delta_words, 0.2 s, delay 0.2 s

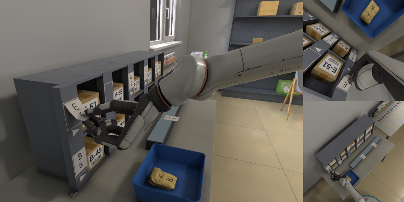R -159 223 447, -97 -2 23, -4 100 -8, 0, tips 21 54 177, 33 73 178, 9 77 178, -14 57 91, -30 56 82. Base. Camera 485, 0 36 93, 100 -1 0

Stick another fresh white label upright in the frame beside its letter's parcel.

R left 14 down 6 away 5 tipnear 3 tipright 9t500500500i500500501m500500500r500500501l501500500
